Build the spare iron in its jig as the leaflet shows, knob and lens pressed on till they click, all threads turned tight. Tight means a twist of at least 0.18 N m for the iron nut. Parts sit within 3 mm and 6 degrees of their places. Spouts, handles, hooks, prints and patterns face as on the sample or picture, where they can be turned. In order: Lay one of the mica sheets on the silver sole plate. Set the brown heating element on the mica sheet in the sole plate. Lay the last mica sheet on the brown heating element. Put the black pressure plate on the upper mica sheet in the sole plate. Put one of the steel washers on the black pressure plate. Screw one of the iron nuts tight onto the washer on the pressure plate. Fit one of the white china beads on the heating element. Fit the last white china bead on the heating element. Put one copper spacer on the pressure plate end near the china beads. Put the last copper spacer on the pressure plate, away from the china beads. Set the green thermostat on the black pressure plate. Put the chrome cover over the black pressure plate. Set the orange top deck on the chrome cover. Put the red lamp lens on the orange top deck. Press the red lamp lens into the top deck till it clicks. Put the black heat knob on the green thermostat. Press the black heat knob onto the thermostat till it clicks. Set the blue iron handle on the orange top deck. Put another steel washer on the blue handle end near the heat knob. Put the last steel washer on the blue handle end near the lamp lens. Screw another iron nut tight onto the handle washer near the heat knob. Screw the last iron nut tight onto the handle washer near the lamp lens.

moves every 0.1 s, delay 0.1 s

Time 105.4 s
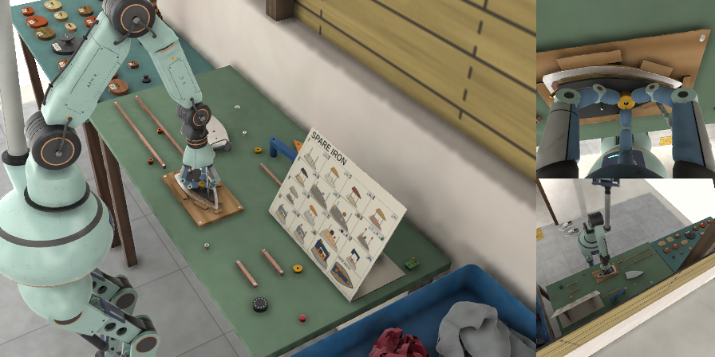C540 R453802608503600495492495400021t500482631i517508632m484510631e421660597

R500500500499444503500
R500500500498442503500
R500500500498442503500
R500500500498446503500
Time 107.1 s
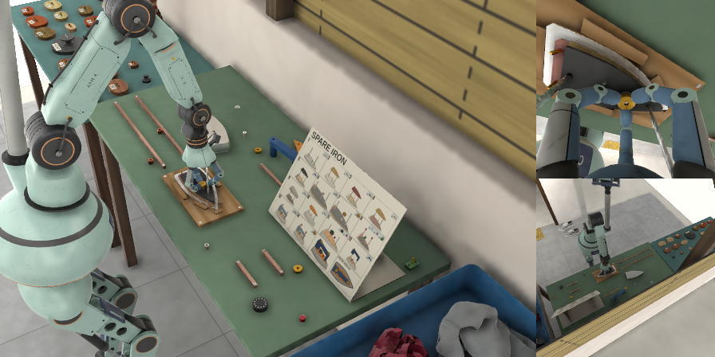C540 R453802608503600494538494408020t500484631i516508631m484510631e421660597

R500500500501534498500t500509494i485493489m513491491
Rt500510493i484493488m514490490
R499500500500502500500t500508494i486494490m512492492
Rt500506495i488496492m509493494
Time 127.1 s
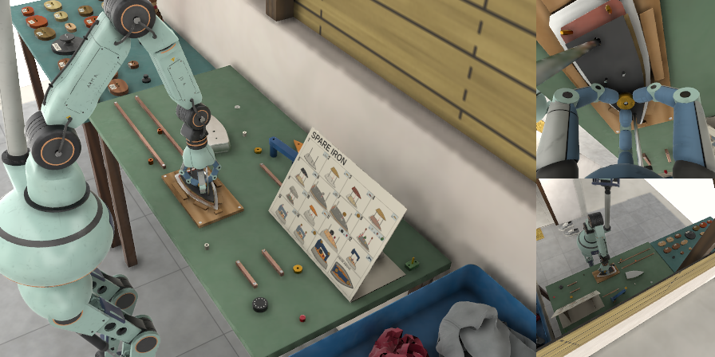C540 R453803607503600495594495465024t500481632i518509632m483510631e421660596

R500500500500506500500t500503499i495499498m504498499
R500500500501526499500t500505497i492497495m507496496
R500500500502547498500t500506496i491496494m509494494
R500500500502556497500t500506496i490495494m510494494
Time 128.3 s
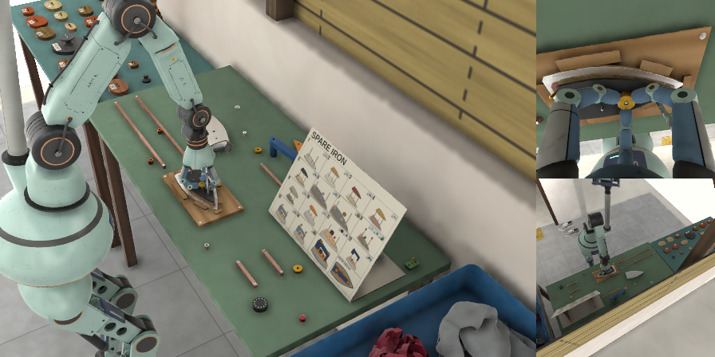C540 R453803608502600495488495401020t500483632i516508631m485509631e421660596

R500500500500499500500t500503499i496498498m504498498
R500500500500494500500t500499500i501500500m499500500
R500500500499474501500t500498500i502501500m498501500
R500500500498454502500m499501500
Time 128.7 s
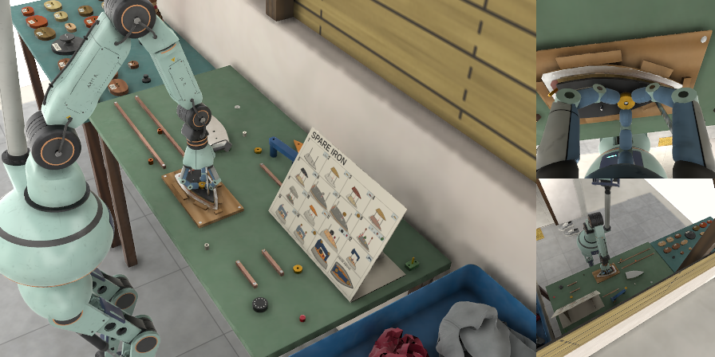C540 R453803608503600495505495400022t500482632i518509632m483509631e421660596

R500500500498445503500
R500500500499443503500
R501500500499442503500
R501500500499446503500i499500500m501499500
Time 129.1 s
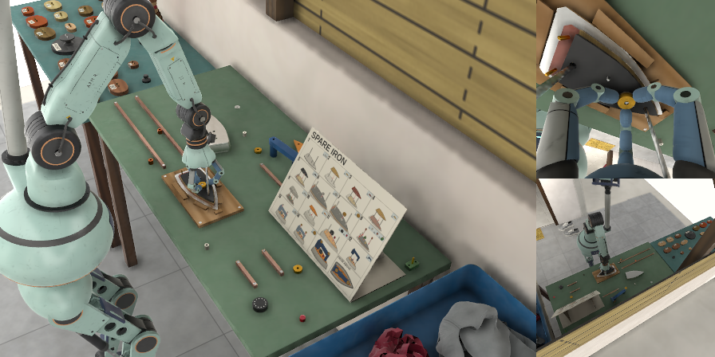C540 R453803608503600495571494430024t500481632i519509632m483510631e421660597

R500500500499467502500m502499500
R500500500499488501500
hold
hold
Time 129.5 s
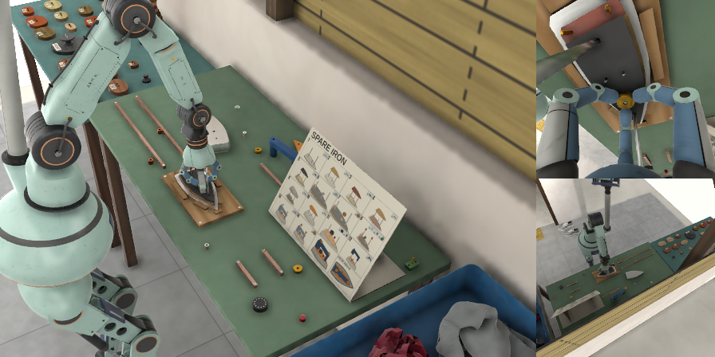C540 R453803607503600494594496465023t500481632i518509632m483510631e421660596

Rm501500499
hold
R500501500500501500500t500501500i498500500m502499500
R500501500500502500500t500505498i493497497m506497497
R500500500501515499500i492497496m507496497
R500500500501537498500t500505497i492496495m508496496
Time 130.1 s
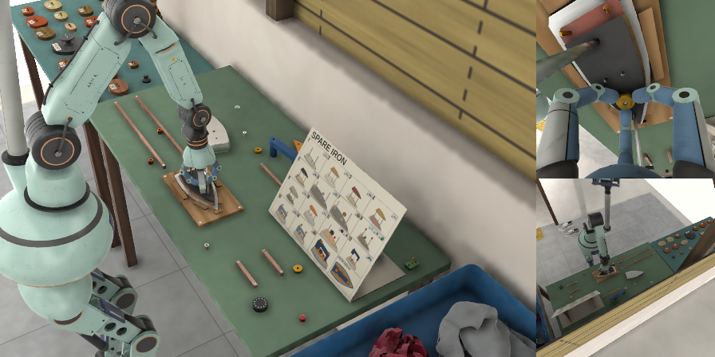C540 R453803607503600494593496463021t500481632i517509632m484509631e421660597

R500500500502552497500t500506497i491496495m509495495
R500500500502557497500t500507495i490495493m510494493
R500500500502558497500t500509495i488494492m512492492
R500501500502557497500t500510494i486493490m514491490
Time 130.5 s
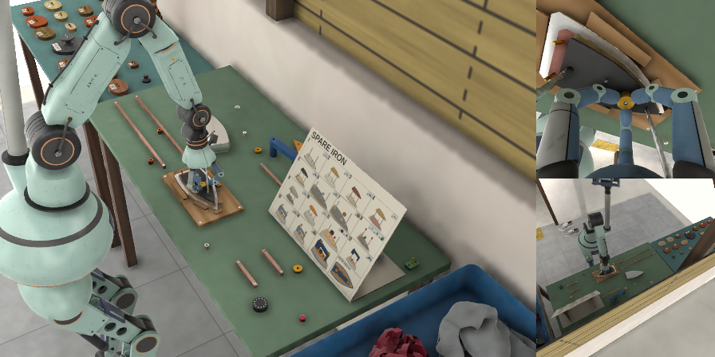C540 R453803607503600494548494413020t500483631i516508631m484510631e421660596

R500501500502545498500t500508495i488494492m512492492
R500501500501523499500t500510494i486494491m513491491
Rt500511493i484493489m515490489
hold
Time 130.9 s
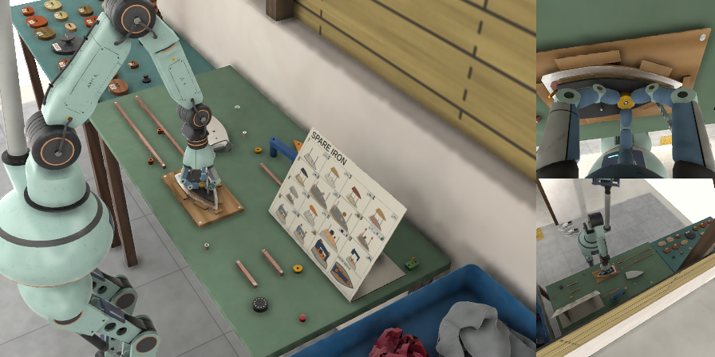C540 R453803607502600494488495401020t500483632i516508631m485510631e421660596

hold
R500500500500498500500t500506497i492496495m508495495
R500500500500494500500t500501500i499500500m501500500
R500500500500474501500t500498500i502501500m499501500
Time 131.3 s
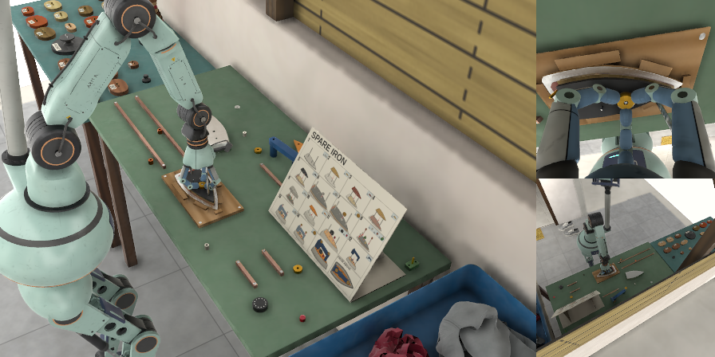C540 R453803607502600495489495401020t500483632i516508631m485509631e421660596

R500500500499453502500m499501500
R500501500498445503500
R500501500498442503500
R500500500499442503500
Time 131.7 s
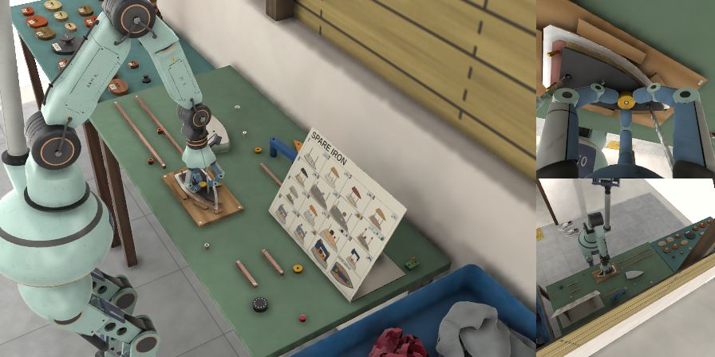C540 R453803608503600494563494423024t500481632i518509632m483510631e421660597

R500500500499446503500i499499500
R500500500499466502500
R500500500499487501500
hold
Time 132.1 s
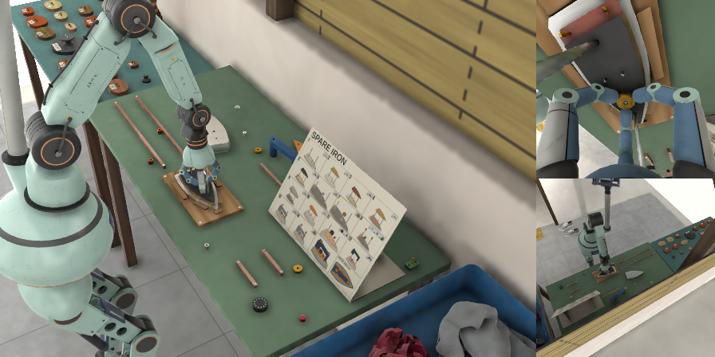C540 R453803607503600495593495464024t500480632i518509632m483510631e421660596

hold
R500501500500501500500t500503501i497499501m502498502
R500501500501506500500t500504499i495498498m504497499
R500500500501526499500t500507496i490496494m508495495
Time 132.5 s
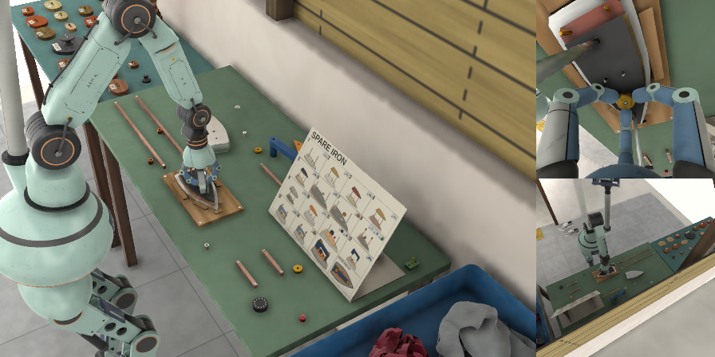C540 R453803607503600495593495463022t500481632i517509632m483510632e421660597

R500500500501547498500t500507495i489495492m510494492
R500500500502555497500t500508495i488494492m511493492
R500500500502557497500t500509495i487493491m512493492
R500500500502557497500t500510494i485492490m514492490
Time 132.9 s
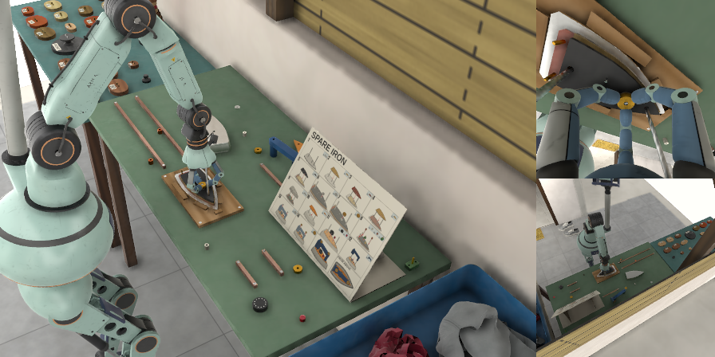C540 R453803607502600495549494413020t500483631i516508631m484510631e421660596

R500501500502554497500t500510493i485492489m514491489
R500500500501534498500
Rm513492490
hold
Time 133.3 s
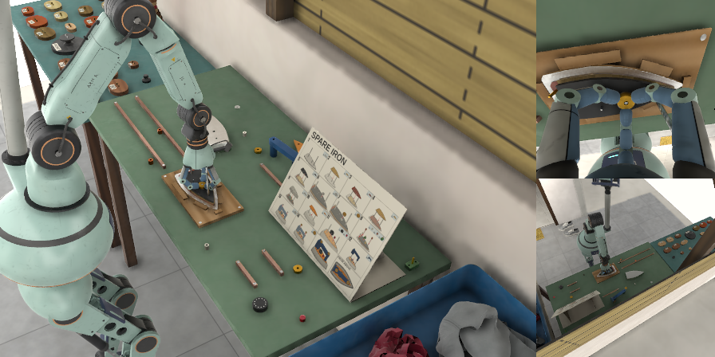C540 R453803608502600494488495401020t500483632i516508631m485510631e421660597

hold
Rt500505497i492496495m507496496
R500500500500495500500t500500499i499500500m501500500
R500500500499474501500t500498500i502501500m498501500
R500500500499453502500
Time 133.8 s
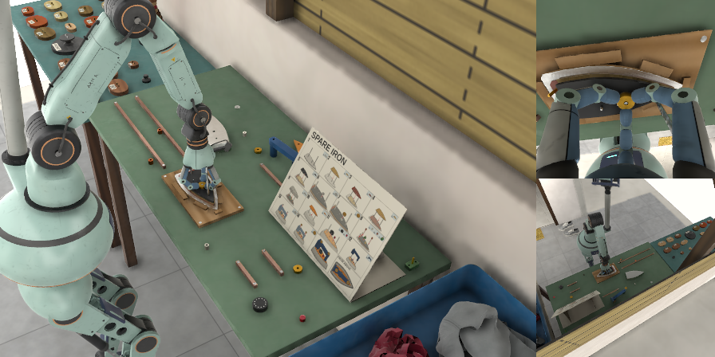C540 R453803607502600495496495400021t500482632i517509632m484510631e421660596

R500500500499445503500
R500500500498443503500
R501500500498442503500m501500500
R500500500499446503500i499499500
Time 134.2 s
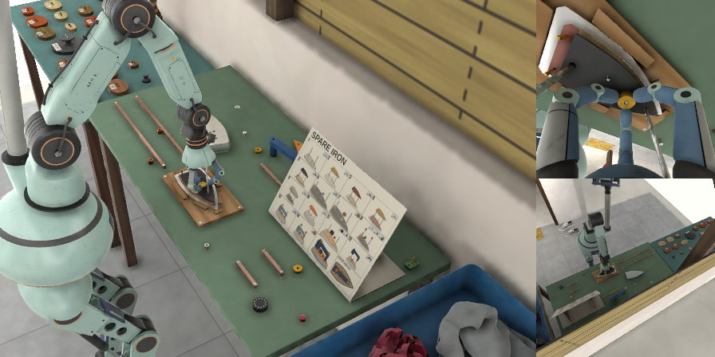C540 R453803608503600494571494430024t500481632i519509632m483510631e421660597

R500500500499467502500
R500500500500488501500m502499500
Rm501500500
hold
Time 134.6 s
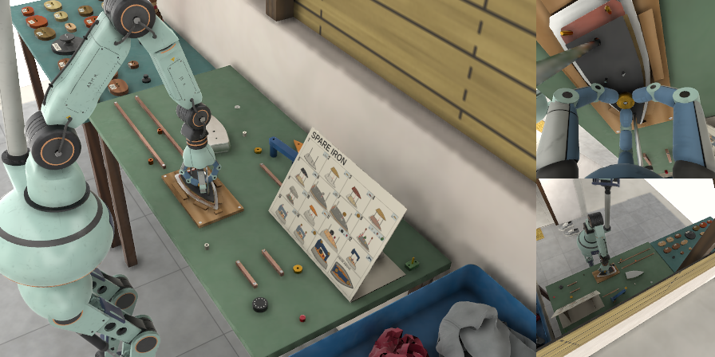C540 R453803608503600495593496465023t500480632i518509632m484510631e421660596

Rt500503501i497500501m498500502
R500501500500501500500t500503499i495499498m503497499
R500501500500506500500t500505497i492497495m507495496
R500501500500526499500t500506496i491495494m510494494
R500500500501546498500t500507496i490495494m511494493
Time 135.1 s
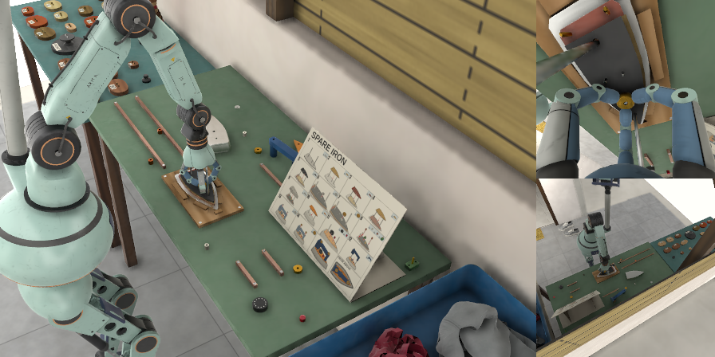C540 R453803608503600495590495456020t500482632i516509631m484510631e421660597

R500500500502555497500t500508495i489494493m511493492
R500500500502558497500t500509494i487493491m512492491
R500500500502558497500t500510493i486492490m514491489
R500501500502553497500t500511493i485491489m515491488
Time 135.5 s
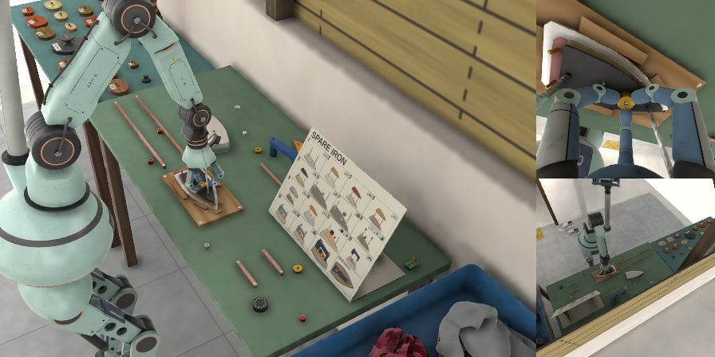C540 R453803607502600494538494408020t500483631i516508631m485510631e421660597

R500500500501534498500m515491489
R500500500501512499500i485492489
hold
hold
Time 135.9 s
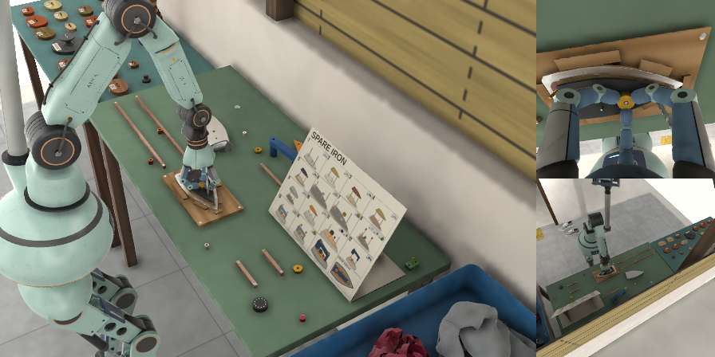C540 R453803608502600495488495401020t500482632i516508631m485510631e421660596

R500500500500499500500t500508495i488494492m511493492
R500500500499494500500t500503499i496498498m504497498
R500500500499474501500t500499500i501500500m499500500
R500500500499454502500t500498500i502501500m499501500
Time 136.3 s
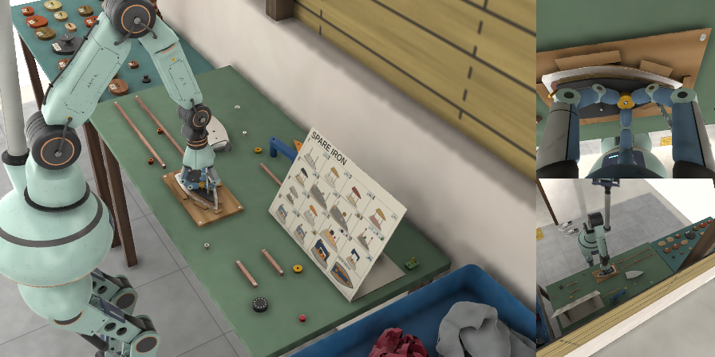C540 R453803607503600495491495401020t500482632i516508631m485509631e421660596

R500500500498444503500
R500500500498442503500
R501500501498442503500m500501500
R500501500499447504500
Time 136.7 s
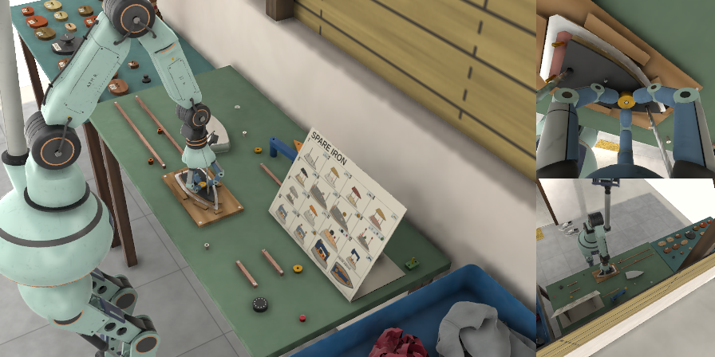C540 R453803608503600494564493423024t500480632i518510632m483510631e421660597

R500501500499466503500
R500500500
R500500500500498500500
R500500500
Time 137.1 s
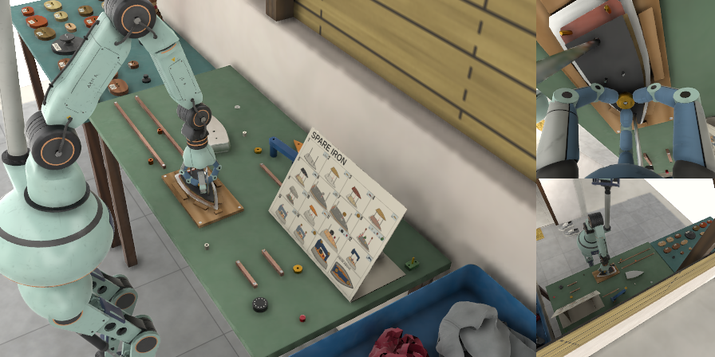C540 R453803607502600494593496464024t500480632i518510631m483511631e421660597

hold
Rt500503501i497499501m502498501
R500500500500501500500
R500500500500506500500t500500501i499500501m500499501
R500501500501525499500t500504497i495497496m505496496
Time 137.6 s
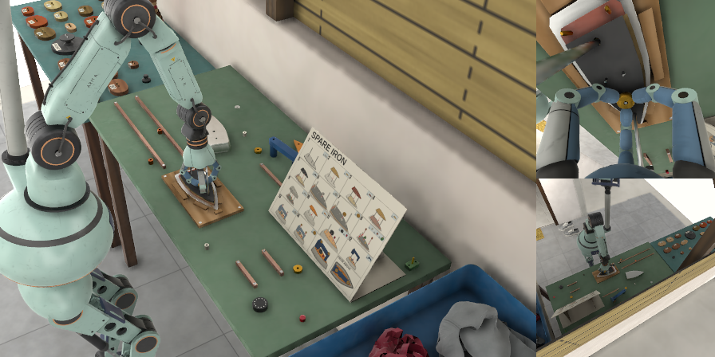C540 R453803608502600495593496463022t500482633i516509633m484510632e421660596

R500501500502546497500t500509494i488494491m511493491
R500500500502556497500t500512491i484491487m515490487
R500500500501558497500i485492489m514490489
R500500500501559497500
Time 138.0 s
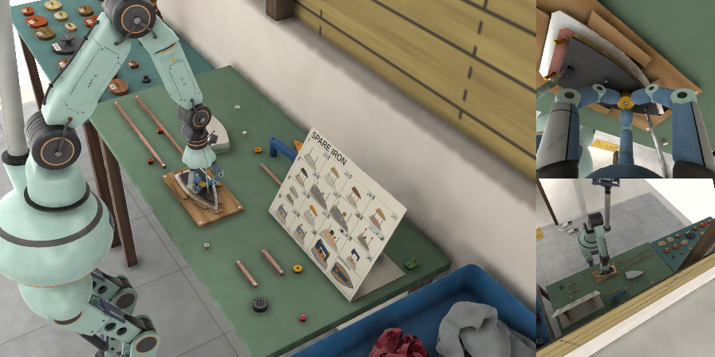C540 R453803607502600494549494413020t500483632i515509631m484511631e421660596

R500501500503555497500t500511493
R500500500502534498500
Ri486493490m513490491
R500500500500502499500
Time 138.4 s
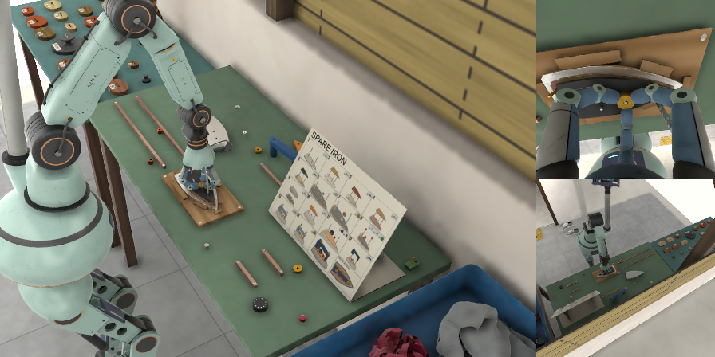C540 R453803608502600495488495401020t500483632i516508631m485511631e421660596

hold
hold
R500500500500498500500t500508495i490495493m509492494
R500500500500494500500t500503498i496498498m503497498
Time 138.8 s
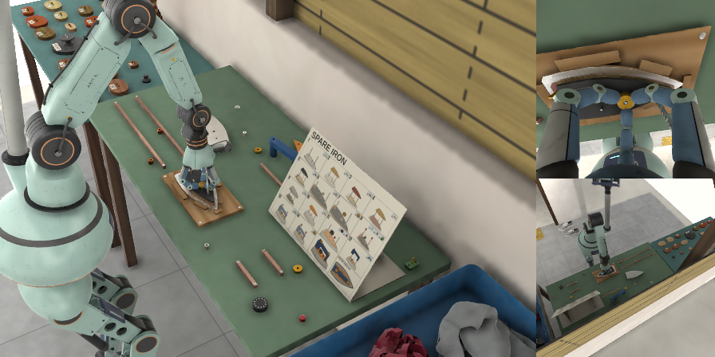C540 R453803608503600495489495401020t500483632i515508631m485510631e421660596

R500500500499475501500t500499500i501500500m499501500
R500500500498454502500t500498500i502501500m499501500
R500500500498444503500m499501500
R499500500498443503500
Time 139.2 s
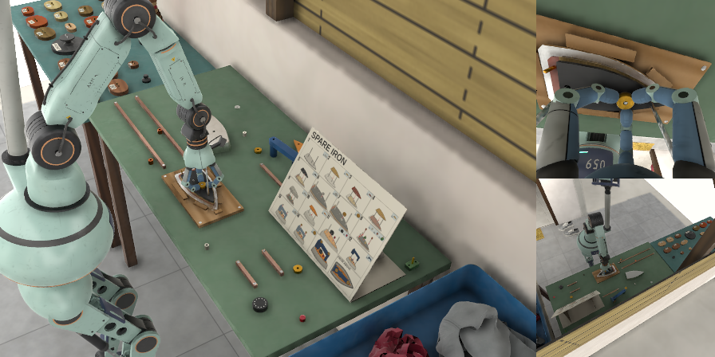C540 R453803608503600495535494407023t500481632i517509632m483511631e421660596

R500500500498442503500
R501501500499446504500m501500500
R500500500499467503500
R500500500500489501500
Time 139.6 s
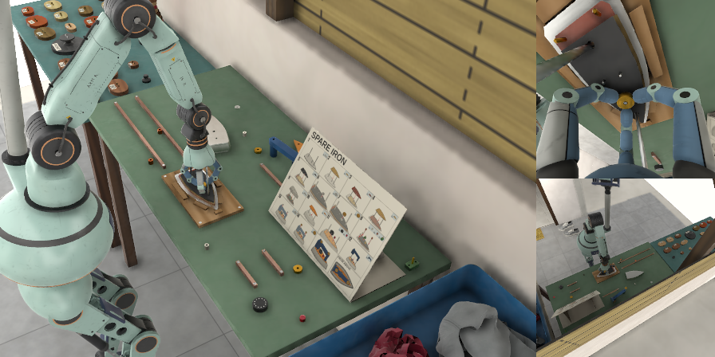C540 R453803607503600494593496463024t500480632i518510632m484511631e421660597

hold
R500500500500500500500
hold
hold
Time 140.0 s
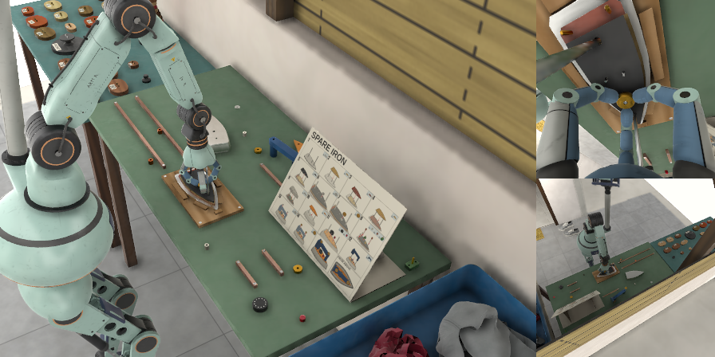C540 R453803607503600495593496464024t500480632i518509632m484511631e421660596

R500500500500501500500t500503501i497499501m498499501
R500501500500506500500t500504498i494497497m504496498
R500501500501525499500t500509495i489494493m510492493
R500500500502546497500t500506496i491495494m509494495
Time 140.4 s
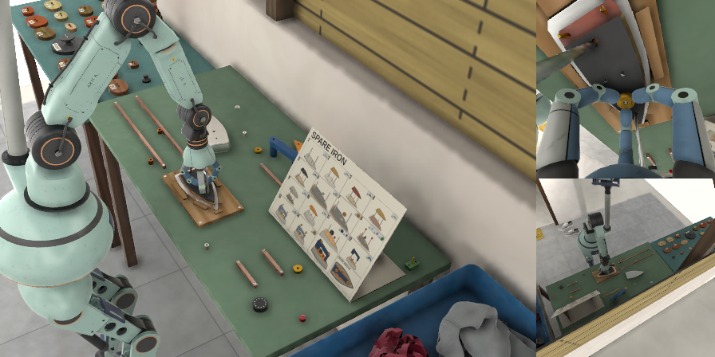C540 R453803608502600495590496456021t500482632i516509632m484510631e421660596

R500500500502556497500t500506496i491495494m509495495
R500500500501557497500t500507495i490495493m509494494
R500500500501558497500t500508495i488494492m511493492
R500501500503555497500t500507496i489495493m510494493
